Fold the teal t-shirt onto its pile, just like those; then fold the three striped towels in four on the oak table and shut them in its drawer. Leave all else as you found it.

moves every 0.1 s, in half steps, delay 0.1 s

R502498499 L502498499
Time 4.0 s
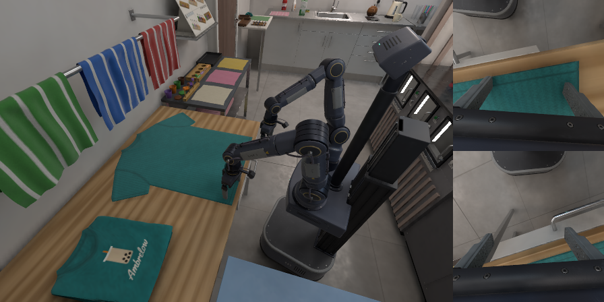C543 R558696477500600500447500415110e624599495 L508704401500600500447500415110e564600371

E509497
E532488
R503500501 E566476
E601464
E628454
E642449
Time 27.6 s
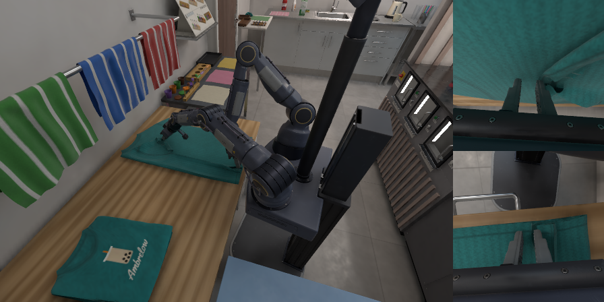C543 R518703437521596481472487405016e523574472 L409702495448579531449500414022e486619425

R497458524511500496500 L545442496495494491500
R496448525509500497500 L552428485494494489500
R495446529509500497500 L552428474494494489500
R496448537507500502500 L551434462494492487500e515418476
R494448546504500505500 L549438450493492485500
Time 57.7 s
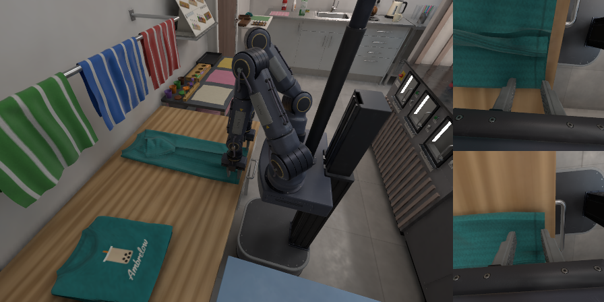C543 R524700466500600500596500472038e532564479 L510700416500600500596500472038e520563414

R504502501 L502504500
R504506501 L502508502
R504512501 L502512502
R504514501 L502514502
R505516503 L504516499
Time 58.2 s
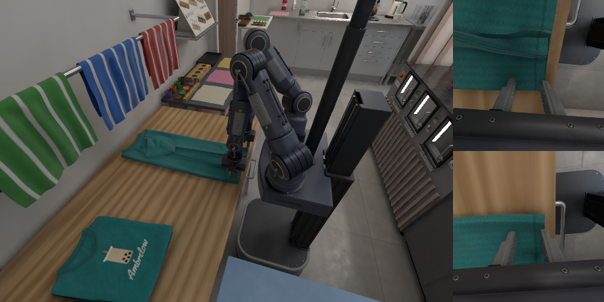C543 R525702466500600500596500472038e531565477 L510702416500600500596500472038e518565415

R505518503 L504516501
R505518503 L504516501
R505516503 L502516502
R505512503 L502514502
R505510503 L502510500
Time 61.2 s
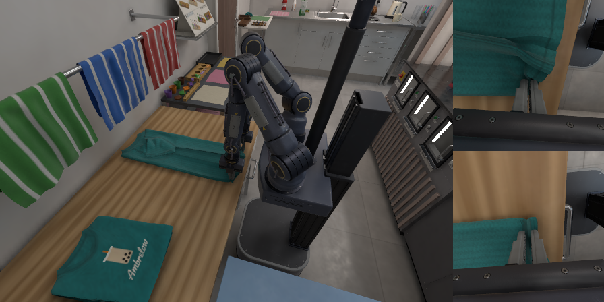C543 R523704469500600499596499472008e527569478 L507704417500600500596500472003e514568416

R506452499 L506452499
R504450499 L506450499
R502452500 L504452497
R504456497 L504458497
R504462497 L504464497
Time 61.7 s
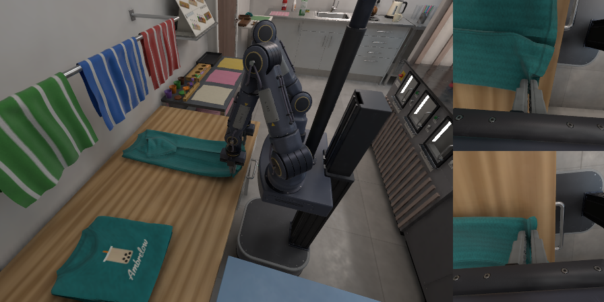C543 R523693469500600499596500472007e539561491 L508693417500600500596500472003e528559413

R504470497 L504470499
R502484500 L502482500
hold
hold
hold
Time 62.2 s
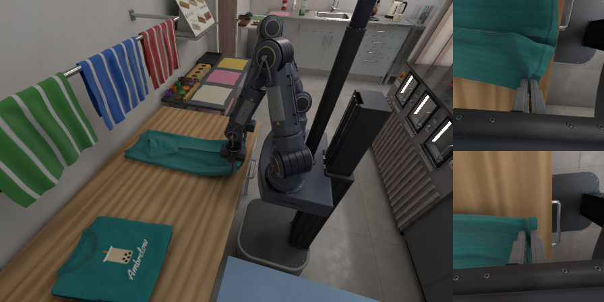C543 R524687469500600499596500472007e546558495 L509687417500600500596500472003e535555410

hold
hold
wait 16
R504484497 L503486495
R504470497 L503470495
R506458497 L505458493
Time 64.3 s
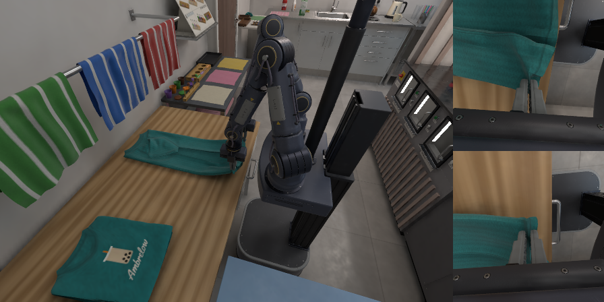C543 R524685468500600499596500472006e547558495 L509685417500600500596500472003e536555410

R508450497 L505450493
R508442497 L505442491
R508436499 L505436491
R506432497 L505432491
R506428497 L505428491
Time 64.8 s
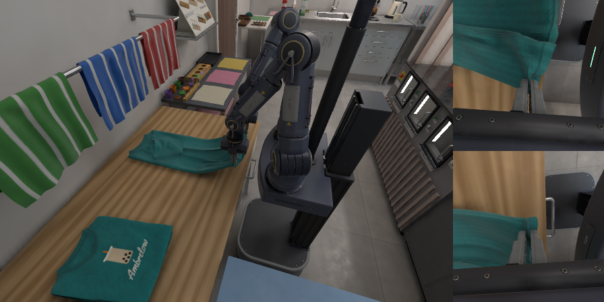C543 R525671468500600499596500472006e562553500 L510671415500600501596500472003e550549400

R506422497 L505424493
R506420497 L505422493
R506420497 L505420495
R506420497 L505420495
R506418497 L504418497
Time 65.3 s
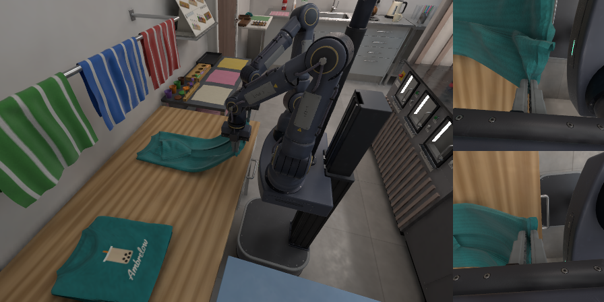C543 R526654468500600499596500472006e581550501 L511654414500600501596500472003e562545383

R506420497 L504418497
R504422499 L504422497
R504424499 L504424497e516506461
R504430499 L504430497e524506482
R502434498 L504434497e540506512
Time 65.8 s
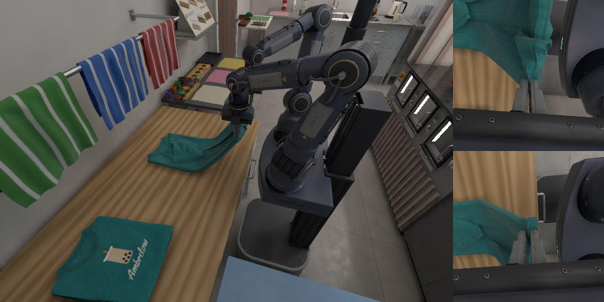C543 R527632467500600499596500472006e594550501 L511632413500600501596500472003e569546368

R502440498 L504438499e547506531
R502446500 L504444499e542506534
R502454500 L502454500e534506535
R502462500 L500462500e527506534
R502478500 L500478500e516504524
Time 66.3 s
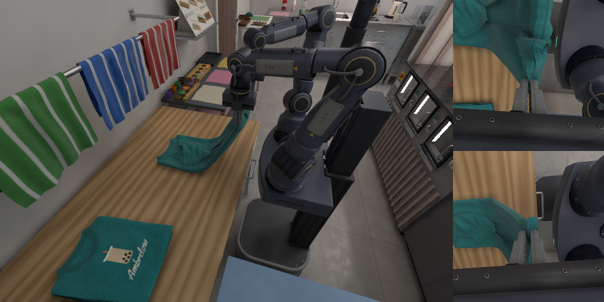C543 R528618467500600499596500472006e598551501 L512618413500600500596500472003e578548374

hold
hold
hold
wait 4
R500512498 L500512498e507502517
R498526498 L500526500e511504533
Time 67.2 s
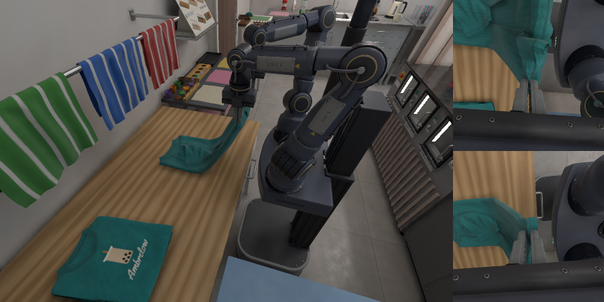C543 R528616467500600499596500472006e598551501 L512616413500600500596500472003e580548377

R496536501 L496536501e505502532
R494538503 L494536503
R490538503 L490538503
R486538504 L487538506
R481534505 L481534507
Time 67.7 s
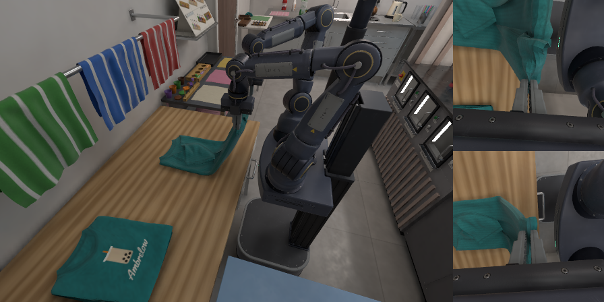C543 R526624468500600499596500472006e595550501 L510624414500600500596500472003e580548383

R475532508 L477532508
R465526511 L467526511e453492513
R456524515 L456524515e446492520
R448520516 L446520516
R444520517 L444520517
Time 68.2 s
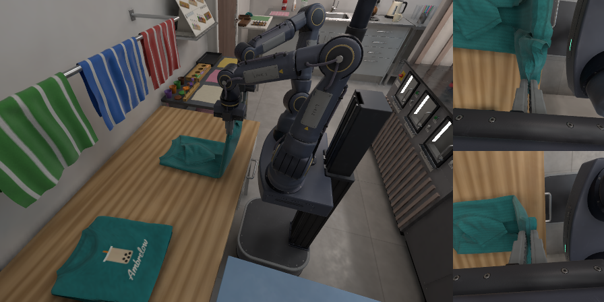C543 R518633470500600499596499472006e586550501 L503632417500600500596500472003e570546388

R442518519 L442518519
R440518519 L442518519
R440518519 L440518519
R440520519 L438520519
R440524519 L440524519
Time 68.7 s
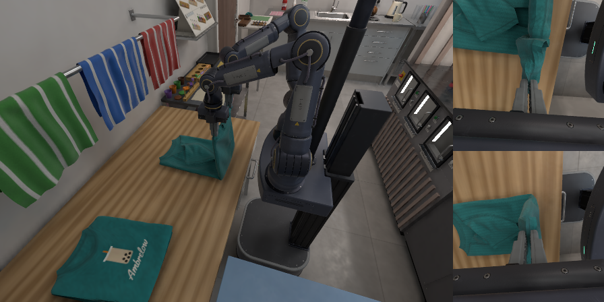C543 R503638475501600499596499472006e570551502 L487638421501600500596499472003e556548400

R442526517 L442526519
R444532517 L444532517
R446536518 L444536517
R446542518 L446542516
R444546519 L446546516
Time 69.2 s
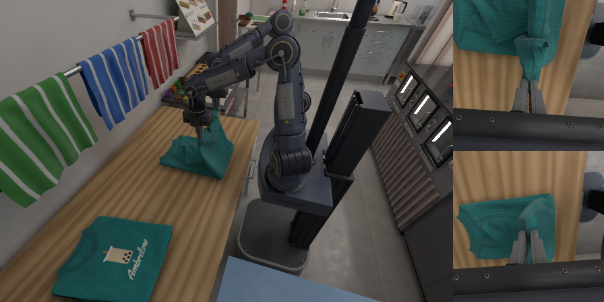C543 R487646479501600499596499472006e555556502 L471646426501600500596499472003e541554411

R446548516 L448548516
R448550516 L448550516
R450550516 L448550516
R452550515 L450550516
R451550513 L452550515
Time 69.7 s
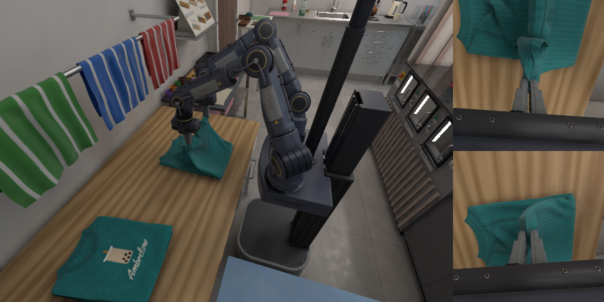C543 R473658483501600499596499472006e540564502 L457658430501600500596499472003e526563419

R453552513 L454550515
R456550515 L458550514
R460550514 L459552512
R461550512 L461550512
R461550512 L461548512e458554518
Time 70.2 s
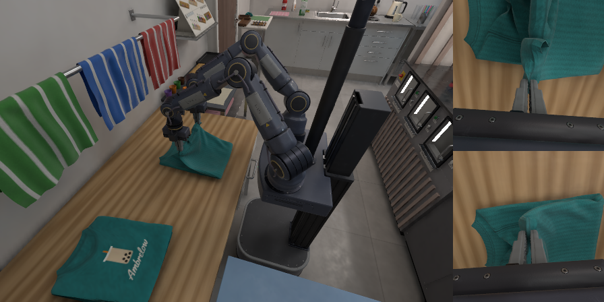C543 R461672487501600499596499472006e528575502 L445672433501600500596499472003e513575424

R463550512 L463550512
R465548511 L465548511
R467546509 L467546509
R469544509 L469544509
R473542508 L473544508
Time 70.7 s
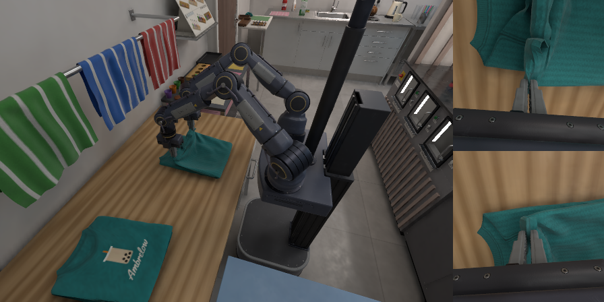C543 R451685490501600499596499472006e518587502 L435685436500600500596500472003e503587426

R475540508 L473542510
R475538508 L475538508
R477536508 L479534505
R481532507 L483532505
R484530504 L483530505
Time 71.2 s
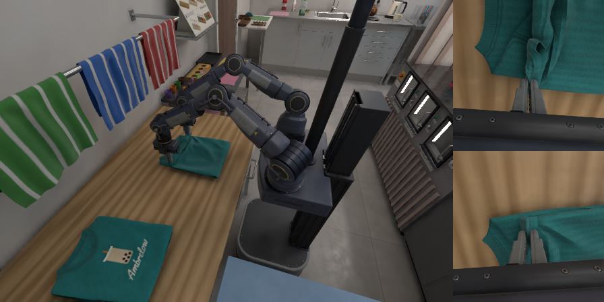C543 R444695492500600499596499472006e512598501 L428695438500600500596500472003e496598426

R486526504 L484526504
R488522504502500502500 L488522504
R492512501 L494514503
hold
R502500500
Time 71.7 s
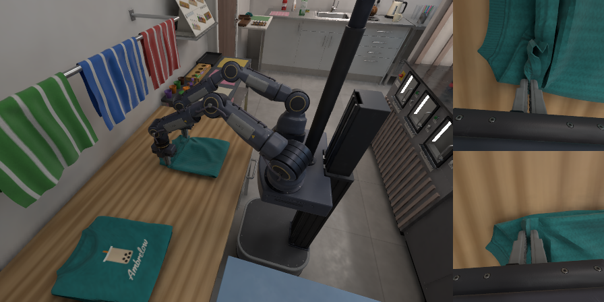C543 R440702493500600500596500472006e509605499 L424702439500600500596500472003e492606426

L502498498
hold
R496500501501500504500 L494500501501502504500
R490502503501500508500 L486500504501500508500
R486502504503500510500 L483502507503500510500
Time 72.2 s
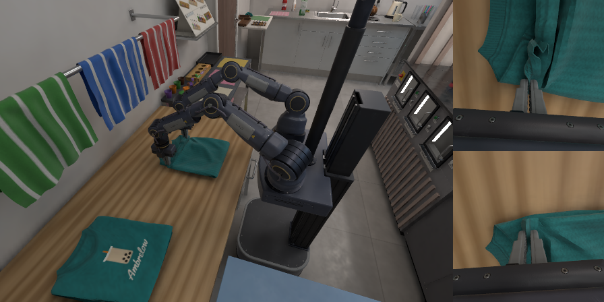C543 R440702493500600500596500472006e509605500 L424702439500600500596500472003e492606426

R484504504503500510500 L481502507503500510500
R488502502 L486502504
L494500501501500504500
hold
hold
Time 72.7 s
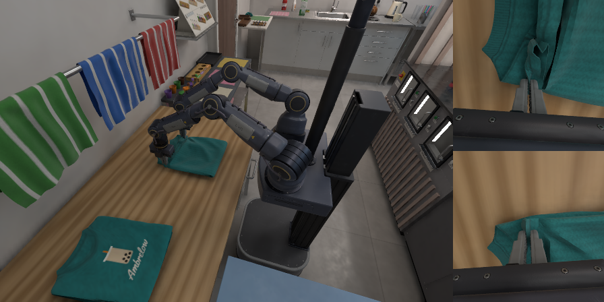C543 R437702494494600501596506472006e509605499 L420703441494600502596507472003e492607426

hold
R500502500500500502516 L502500500500500500517
hold
hold
hold
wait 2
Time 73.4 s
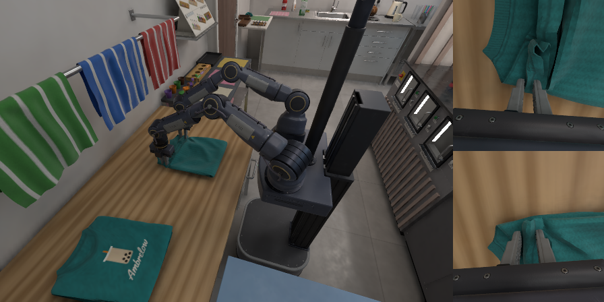C543 R436703494493600501596507472022e509605500 L420703441493600502596507472019e492607426

R502498500 L502498498
R496500501503500504500 L498500500501500504500
R490502503503500506500 L492500501503500506500
R484502504503500508500 L488502504503500508500
R483502507503500510500 L484502504503500510500
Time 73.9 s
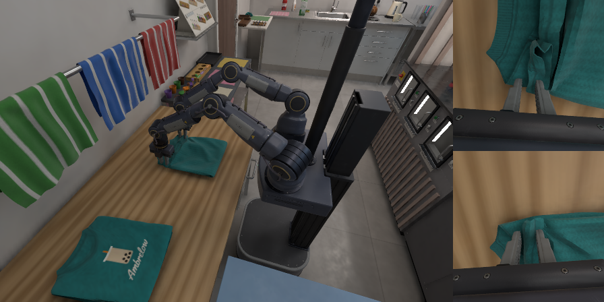C543 R435703494491600503596510472022e509605499 L419703441491600503596510472020e492607426

R481502505503500510500 L483502505503500510500
R479502507503500510500 L481500505503500510500
R473502508503500510500 L477502508503500510500
R471504510504500512500 L475502510503500510500
R469504511504500512500 L471500510503500510500
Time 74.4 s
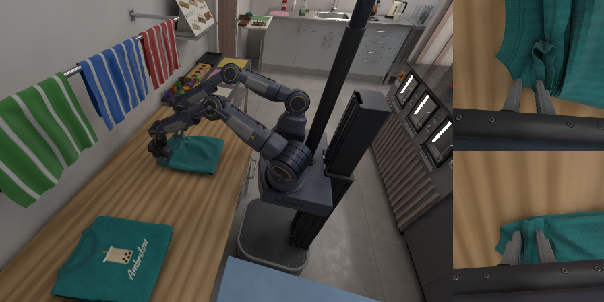C543 R429703496483598505594518472022e508607498 L413703443483598505594518472020e492608426

R467504511503500510500 L469500511503500510500
R469504511503500510500 L469500511503500510500
R477502508503500510500 L475496506503500510500
R487492508503500510500 L484484498501500508500
R499476506 L495470493
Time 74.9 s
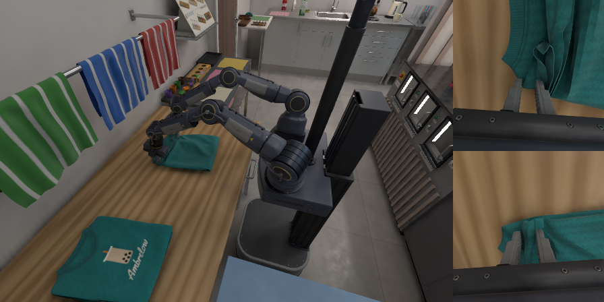C543 R422703498475597507593526473022e507610497 L406703445475597508593526473020e490612425

R507452507 L502448490500500502500
R515436508500502500500 L510434486500502500500
R525432506497508496500 L522432483497508496500e516452496
R541440504495514491500 L535440477495514491500e515454494
R561448499494518487500 L550448468494518487500e519446489
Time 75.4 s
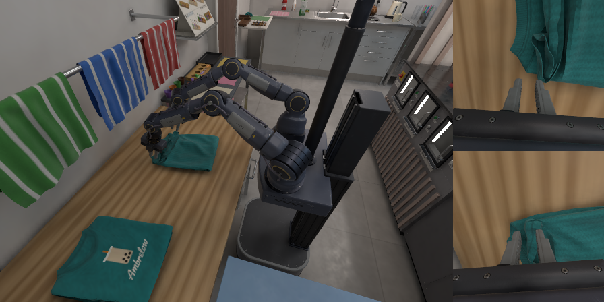C543 R425690500476597508592525470022e510601499 L408690442476597507592525469020e492602424

R578450494494520485500 L564450458494520485500e524434484
R592452490494520487500 L579454450494520487500e534428483
R599456489494520487500 L587456446494518487500
R603460488494518489500 L589460446494518489500
R597464487494514489500 L583464449494516489500
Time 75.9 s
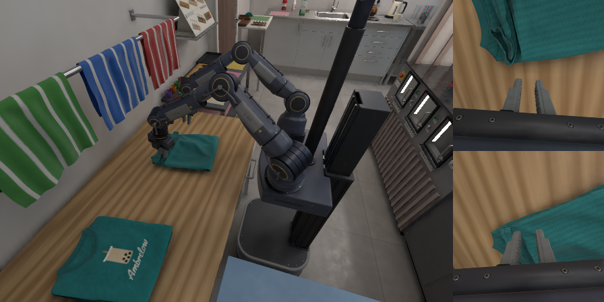C543 R446678499488599506587513453022e520584502 L426678431488599506587513453020e501584420

R562478493497508492500 L554480468
R524492496 L520492487
hold
hold
hold
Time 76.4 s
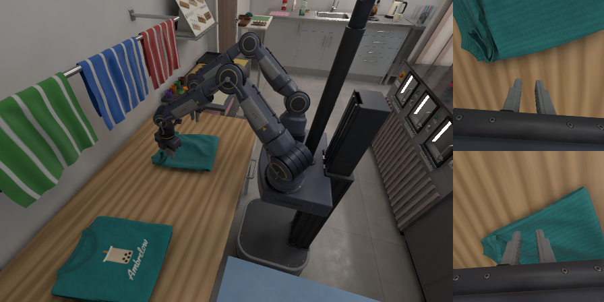C543 R456675499493600505585509448022e528575503 L435675426492600505585509448020e507575417

hold
hold
R504498499
hold
hold
hold
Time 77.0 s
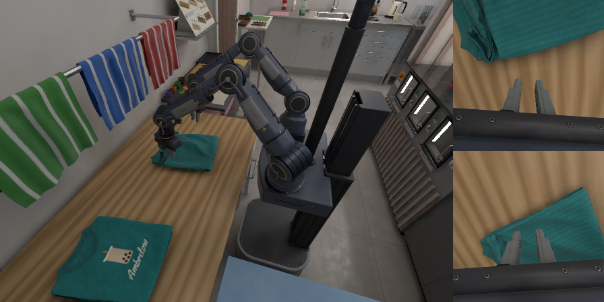C543 R457675499493600505585509449022e528575503 L435675426492600504585509448020e507575417

R505498495498512500500 L499500506500512500504
R511498492498522500500 L496500515498522500500
R515500490498530500500 L495500519496528501500
R516500487498530500500 L493500521496530503500
R518500487498534498500 L493500523498534502500
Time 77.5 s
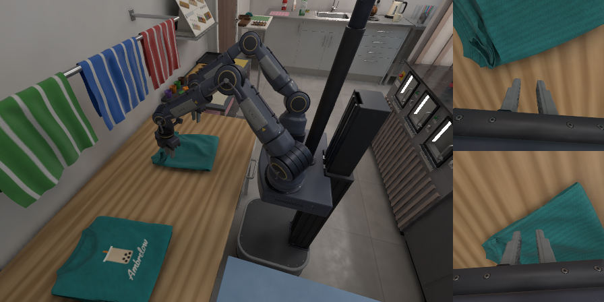C543 R458675497493600504578508438022e528574502 L434675428493600504578508438024e506576417

R516500485498534498500 L494500525498534502500
R518502485498536498500 L494502525496536503500
R518502485498536498500 L494502525496538503500
R518502485498538500500 L494502525496538501500
R516504483498538500500 L493504523498538500500
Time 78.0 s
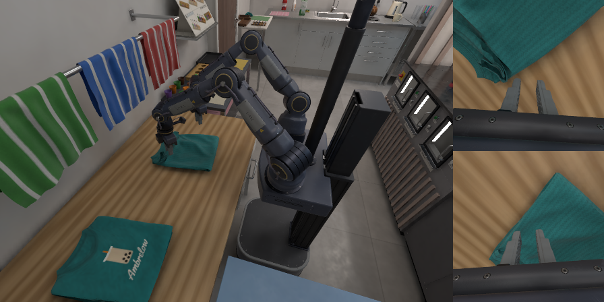C543 R462675495496600504558506419022e529572498 L432676434492600503558507419024e504578418

R516504483498538498500 L493506523498538502500
R515504481498538498500 L494504525496538503500
R516504483498538498500 L496504525496538503500
R514504484496538501500 L495504523496538503500
R514506486498538500500 L495504521496538503500
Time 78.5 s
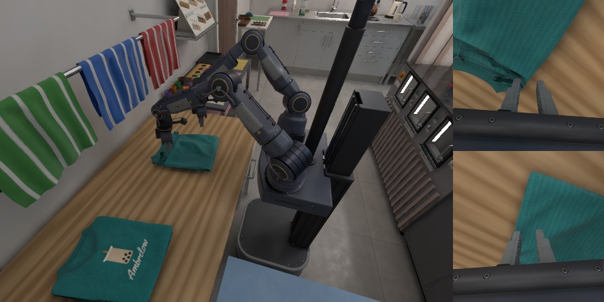C543 R466677491498600503528504404022e529570494 L430677441492600503527505404024e501582418

R513506482498540498500 L496506525496538503500
R513506482498538498500 L493506523498538502500e489522510
R513504482496538499500 L495506523498538500500
R514506484496538499500 L495506521496538503500
R512506484496538499500 L497506521498538502500
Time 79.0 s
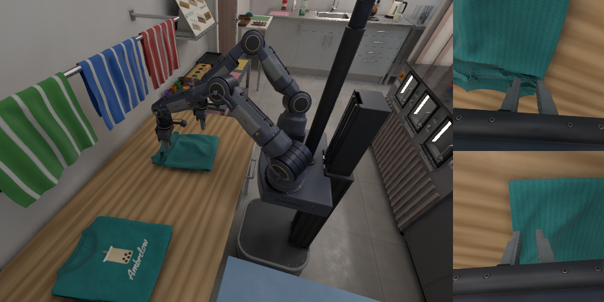C543 R469679486499600501490501400022e529569490 L428679447492600503490502401024e499586420

R511506482495538497500 L495506521500538502500
R511506482495538497500 L495506521502538502500
R509508480493536495500 L497506523503536504500
R509508478491536495500 L497508523503536504500
R509508478489538496500 L498508525505538503500
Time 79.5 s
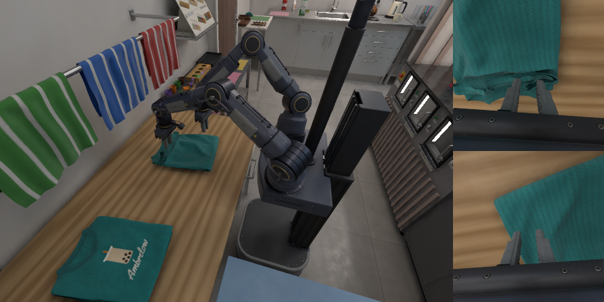C543 R472681482502600497458498409022e529569487 L426681453491599505458501409024e496589419

R509508476489536496500 L497510523505538503500
R508510474491536493500 L497508523505536503500
R506510475491536493500 L497510523505536503500
R504510475491536495500 L499510522506536501500
R504512475491536495500 L499512522506538501500
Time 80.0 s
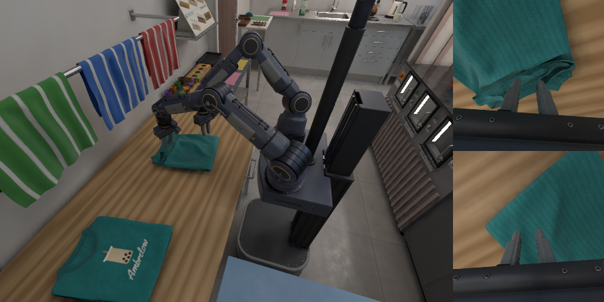C543 R473683476505599487431494428022e527570486 L425683459491599511431502428024e493593418

R504512473491536495500 L499512522505538503500
R504512473491538495500 L499512522505538503500
R504512475489536496500 L499512520505536503500
R502512475489536496500 L499512518505536503500
R503512477491538495500 L501514518505538503500
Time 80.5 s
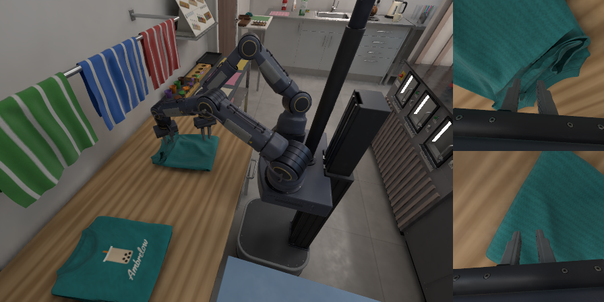C543 R474687470504597478411493455022e525571486 L424687465495598518411503455024e489599417

R503512477491538495500 L500514516504538501500
R501514480491538495500 L500512514504536501500
R500514484489536494500 L502514512505536503500
R500514486489536494500 L501514510505538503500
R500512488491536495500 L503514510505538503500
